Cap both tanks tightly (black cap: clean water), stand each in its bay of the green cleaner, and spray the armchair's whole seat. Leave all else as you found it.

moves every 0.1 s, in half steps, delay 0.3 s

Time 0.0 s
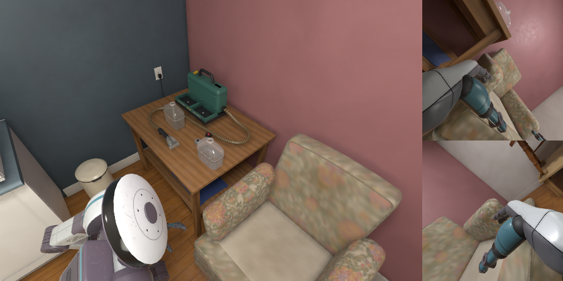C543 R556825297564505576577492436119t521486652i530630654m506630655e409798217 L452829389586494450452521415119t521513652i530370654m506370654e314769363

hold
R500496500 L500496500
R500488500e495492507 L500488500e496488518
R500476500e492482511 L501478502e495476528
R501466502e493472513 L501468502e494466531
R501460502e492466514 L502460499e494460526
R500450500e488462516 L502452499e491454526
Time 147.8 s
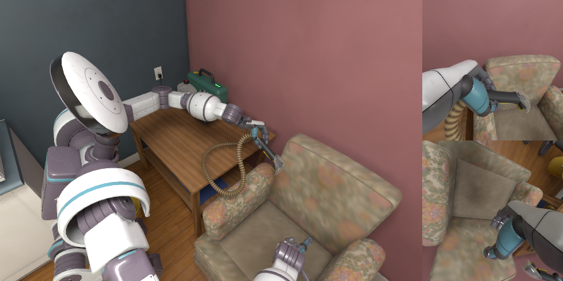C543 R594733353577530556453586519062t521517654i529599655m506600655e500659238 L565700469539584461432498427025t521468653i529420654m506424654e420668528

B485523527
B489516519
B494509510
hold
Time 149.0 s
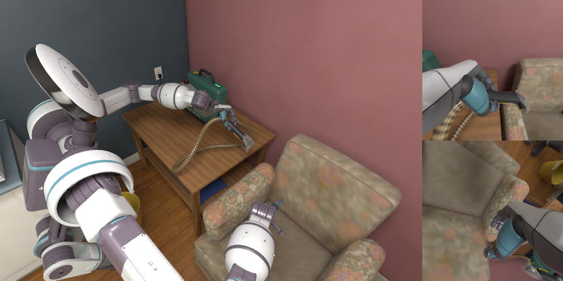C543 R577733388569530565451586513062t521517654i529599655m506600655e498659260 L532700500543584466442498419025t521468653i529420654m506425654e385668538

hold
hold
hold
Le500518496
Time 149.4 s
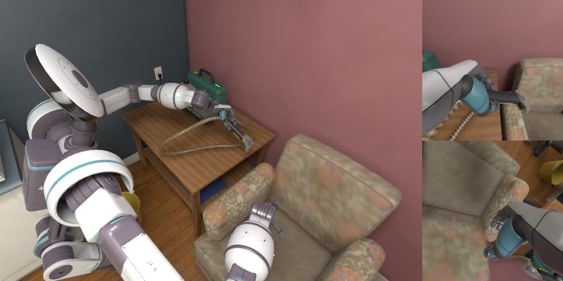C543 R577733388569530565451586513062t521517654i529599655m506600655e498659260 L532700500543584466442498419025t521468653i529420654m506425654e385668538

Le502544487
Le504560482
Le503566477
Le506568474
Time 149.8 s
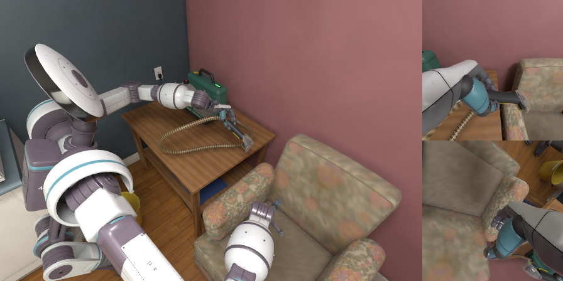C543 R577733388569530565451586513062t521517654i529599655m506600655e498659260 L532700500543584467442498419025t521468653i529420654m506425654e385669538

Le507568471
Le509568467
L500500500e510566465
Le511564462
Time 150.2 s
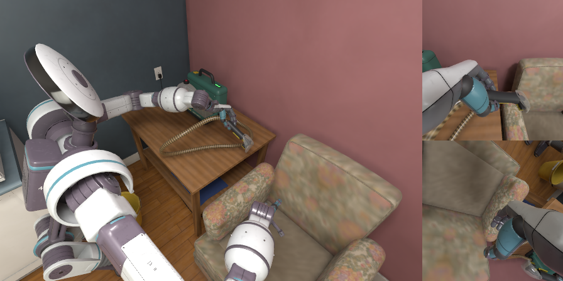C543 R577733388569530565451586513062t521517654i529599655m506600655e498659260 L532700500543584466442497419025t521468653i529420654m506425654e386682533

Le513564458
Le515560457
L500500500
Le505516488
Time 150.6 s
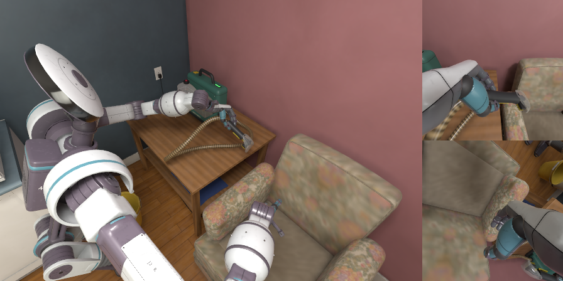C543 R577733388569530565451586513062t521517654i529599655m506600655e498659260 L532700500543584466442497419025t521468653i529420654m506425654e389699524

hold
hold
hold
hold
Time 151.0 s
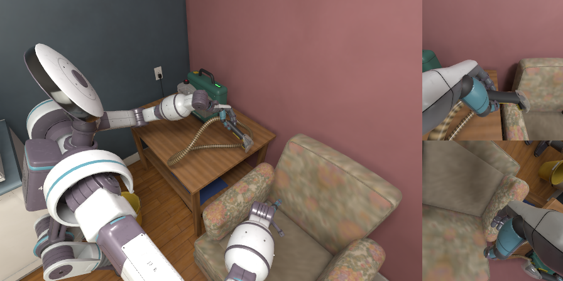C543 R577733388569530565451586513062t521517654i529599655m506600655e498659260 L532700500543584466442497419025t521468653i529420654m506425654e390704520

hold
hold
L484492509
L469484518499502498500
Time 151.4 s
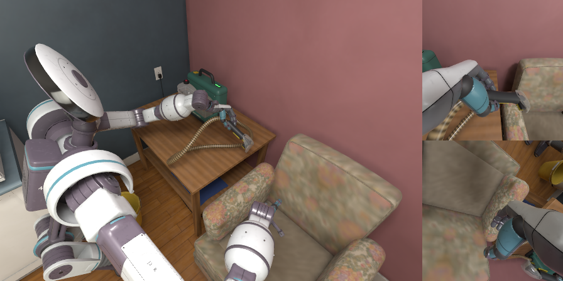C543 R577733388569530565451586513062t521517654i529599655m506600655e498659260 L532700500543584466442498419025t521468653i529420654m506425654e390704520

L442470535496504497500
L422460544494504497500
L409454554494504497500e412480540
L409454554495506496500e410474539
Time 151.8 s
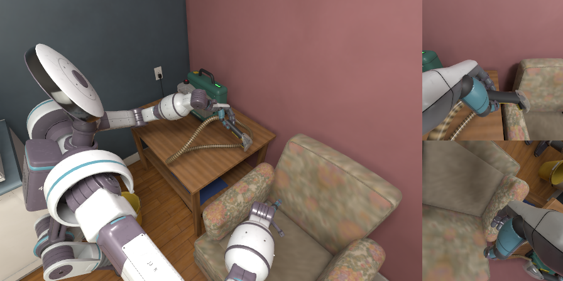C543 R577733388569530565450586513062t521517654i529599655m506600655e498659260 L528698502544583466441498419025t521468653i529420654m506425654e384704523

L410452556496506497500e408472536
L410452553495506498500e408472529
L409454554494506497500e406470525
L409454554494506497500
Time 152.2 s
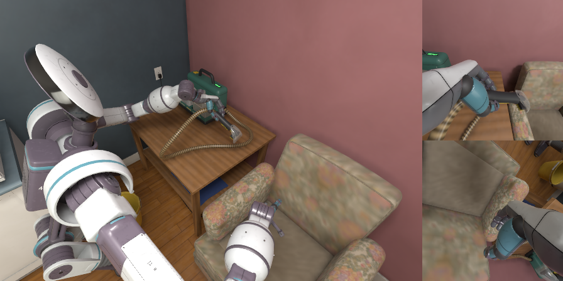C543 R577733388569530565451586513062t521517654i529599655m506600655e498659260 L512690511545581463439497420025t521468653i529420654m506425654e370701529

L410456556494506497500
L412456556
L415464562496504497500
L420470566496504497500
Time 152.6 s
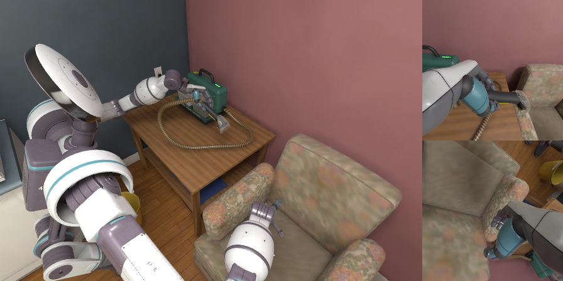C543 R577733388569530565450586513062t521517654i529599655m506600655e498659260 L494681522545579459437496423025t521468653i529420654m506424654e351695534

L424478573495504498500
L427484578
L432492582497502499500e427468497
L436498586
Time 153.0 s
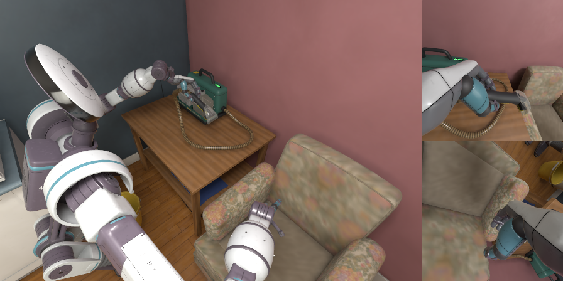C543 R577733388569530565451586513062t521517654i529599655m506600655e498659260 L476674534546577455434495425025t520468652i529420654m506424654e333689536

L439504592
L443512594
L444514596
L445514598
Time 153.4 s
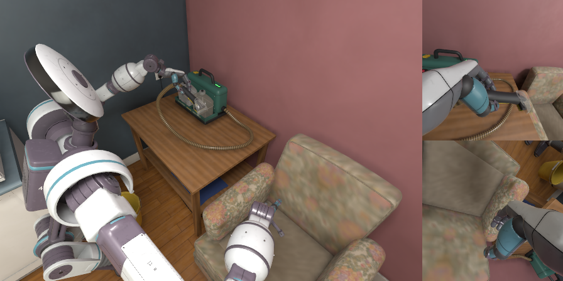C543 R577733388569530565451586513062t521517654i529599655m506600655e498659260 L462672551545576453433494426025t520468652i529420654m506424654e318682535

L445514598
L447514597
L447514597
L446514595
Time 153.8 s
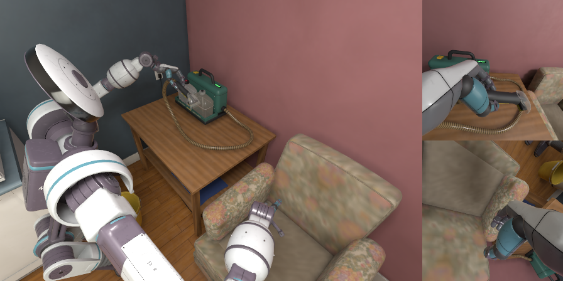C543 R577733388569530565451586513062t521517654i529599655m506600655e498659260 L448675574545575453433494426025t520468652i529420654m506424654e310679534

L445518586500500500500t506466488i501524491m500510496
L447524573
L452532557502502499500
L456538541502502499500e485500494
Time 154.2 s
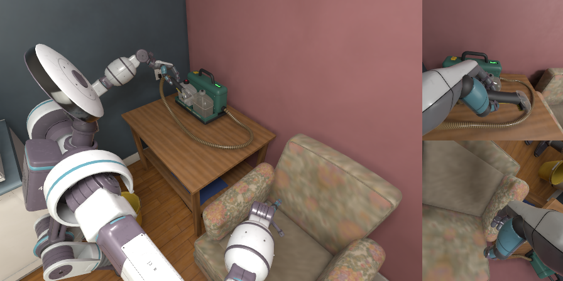C543 R577733388569530565451586513062t521517654i529599655m506600655e498659260 L437678594545575452433494426025t520468652i529420654m506424655e311679534

L459546521499502498500
L459554505497502499500
L461562488497504499500
L465566474499506498500
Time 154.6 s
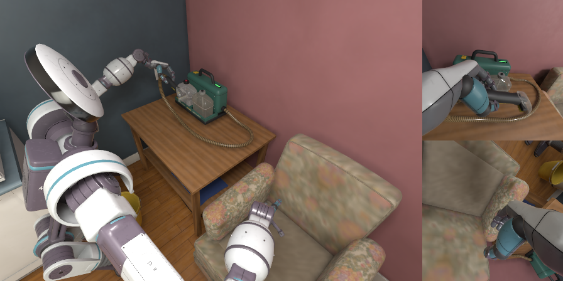C543 R577733388569530565451586513062t521517654i529599655m506600655e498659260 L428684604545575452432494427025t520468652i532421654m506424655e310679534

L467572459498506497500
L469578449496506497500
L470580446496508497500
L471580445495508496500
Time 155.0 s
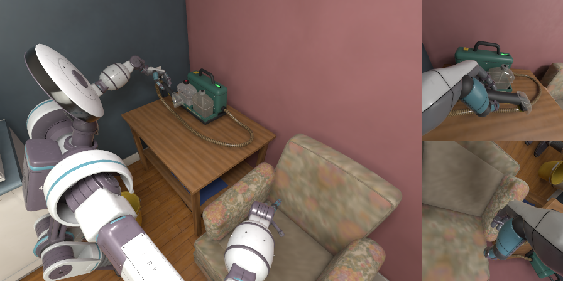C543 R577733388569530565451586513062t521517654i529599655m506600655e498659260 L420699601545574449430494429025t520468652i532421654m506424655e300683528

L476578445495506496500t507466489
L477574444495506496500
L480570445495506496500e473538460
L485568444494506494500e477538460
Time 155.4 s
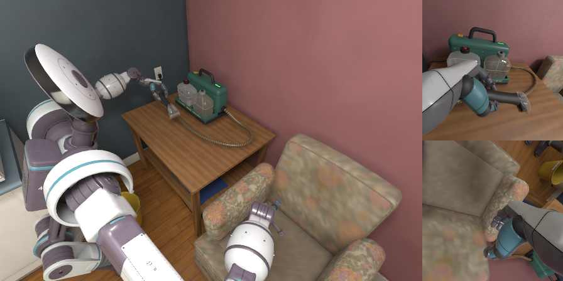C543 R577733388569530565451586513062t521517654i529599655m506600655e498659260 L413716590544571446426495433025t520468652i532421654m506424655e291691519

L491564443493504492500
L495560443493502492500
L499556445493502492500
L504552445492500491500
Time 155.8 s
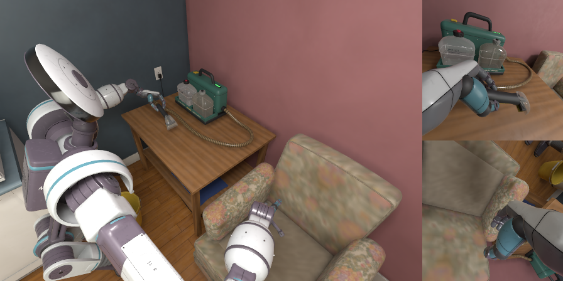C543 R577733388569530565451586513062t521517654i529599655m506600655e498659260 L410729579545569443424495435025t521468653i532421654m506424654e286697513

L506548446492500491500
L507544448492500491500
L506534458493500492500
L505526468494500494500t507466488i497525490
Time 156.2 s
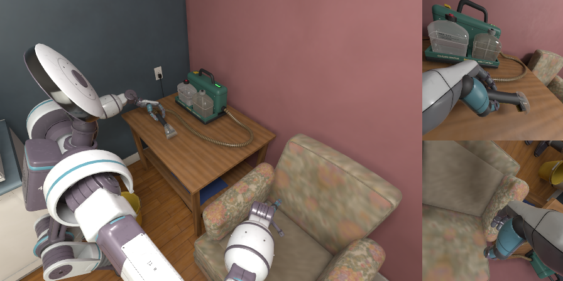C543 R577733388569530565451586513062t521517654i529599655m506600655e498659260 L410740568548563440423497436025t521468653i532421654m506424654e284706503

L504514482
L501508490496500497500
hold
hold
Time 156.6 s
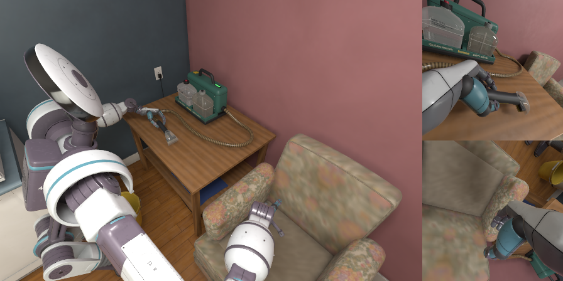C543 R577733388569530565451586513062t521517654i529599655m506600655e498659260 L412748558552558437423499436025t521468653i531420654m506424654e283714496

hold
hold
L500508500500502500500
L501518502
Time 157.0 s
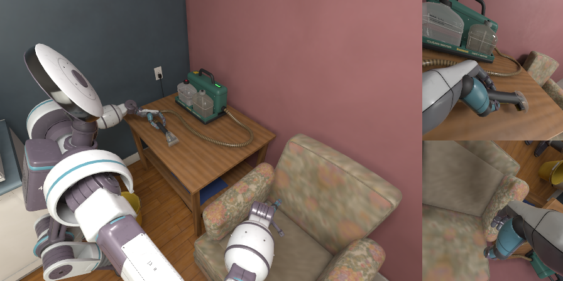C543 R577733388569530565451586513062t521517654i529599655m506600655e498659260 L412749557552557437423498436024t522468653i529420654m505425654e283715495

L501526502499502498500
L501530502499504498500
L502532499500504500500
L503530501500504500500e511506503
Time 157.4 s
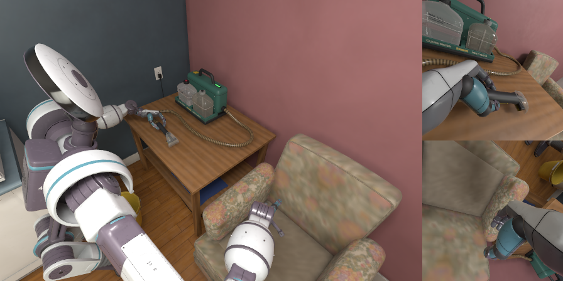C543 R577733388569530565451586513062t521517654i529599655m506600655e498659260 L412751557551557436423498436024t522468653i529420654m505425654e284716495

L502530499
L501526502500502500500
L500520500
L500510500503502501500t504466488m501508496
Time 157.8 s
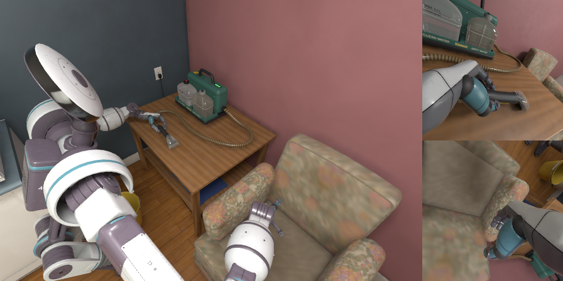C543 R577733388569530565451586513062t521517654i529599655m506600655e498659260 L412758557550557434421499439024t523468653i529420654m505425654e288719495

L500504500
L500502500t503468490i501523492m501507497
L500502500t502475493i501519494m501505498
hold
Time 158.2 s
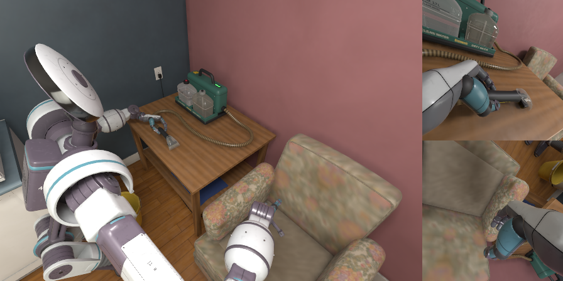C543 R577733388569530565451586513062t521517654i529599655m506600655e498659260 L412761557549557434420499439025t523468653i529420654m505425654e289720495

Lt503471491i499521492m500507497
Lt502476493i499517494m500506497
Lt500492498i499506498m500502499
Lt500501500i500500501m501500500
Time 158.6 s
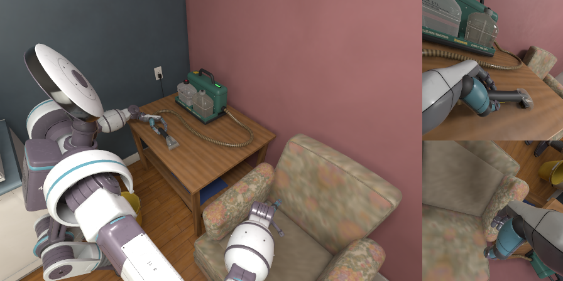C543 R577733388569530565451586513062t521517654i529599655m506600655e498659260 L412762557549557434420499440025t523468653i531420654m506425655e289720495

Li501500500m500499500
Lt500501500i501500500m500499500
Li500499500m500499500
Lt500502500i500497500m500497500
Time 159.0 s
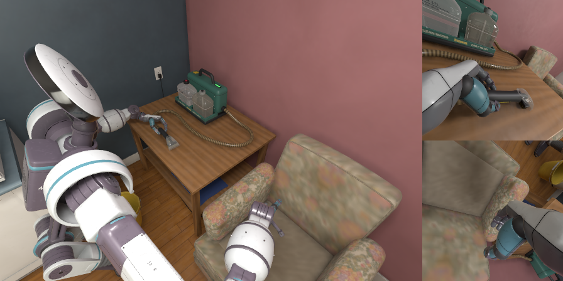C543 R577733388569530565451586513062t521517654i529599655m506600655e498659260 L412762557549557434420499440027t523470653i530419655m506424655e289720495

Lt500505500i499493499m500491499
Lt499508500i499491500m500484499
Lt499508500i499490500m500485499
Lt499508500i500491500m500489500
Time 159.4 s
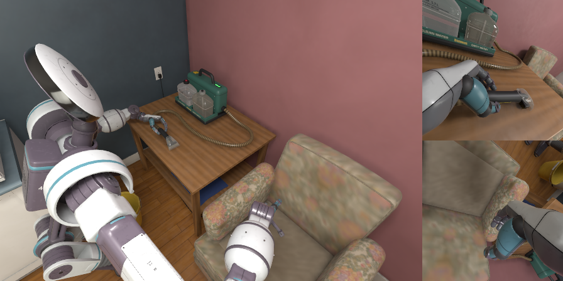C543 R577733388569530565451586513062t521517654i529599655m506600655e498659260 L412762557549558434420499440031t523472653i531417655m506422655e289720495

Lt500504500
Lt500501500
Lt500499500
L498496501
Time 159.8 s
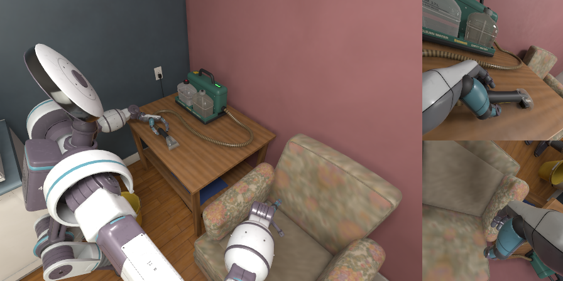C543 R577733388569530565451586513062t521517654i529599655m506600655e498659260 L412762557549558434420499440057t521482653i530404654m506404654e289720495

L495480507
L490458515
L483436523
L478426526
